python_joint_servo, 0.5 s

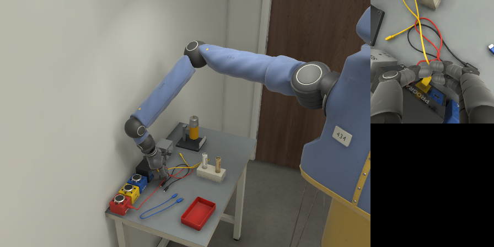R joints 55 86 -86 96 -83 -7 49, 361 -781 38, -39 -8 -92, 55 78 -30, 0, tips 0 -12 159, 15 3 160, -15 9 159. Torso joints 827. Base. Camera 1133 431 1243, -50 -67 -54, -79 61 -2
arm.servo_j([0.961, 1.498, -1.501, 1.671, -1.451, -0.115, 0.853])
arm.gripper.move(0.000)
arm.move_thumb(0.000, -0.012, 0.159)
arm.move_index(0.015, 0.003, 0.160)
arm.move_middle(-0.015, 0.009, 0.159)
torso.move(0.827)
base.move(0.000, 0.000, 0.000)

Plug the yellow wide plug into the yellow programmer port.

arm.servo_j([0.957, 1.495, -1.502, 1.663, -1.444, -0.117, 0.848])
arm.move_thumb(0.000, -0.008, 0.157)
arm.move_index(0.015, 0.001, 0.159)
arm.move_middle(-0.015, 0.007, 0.159)
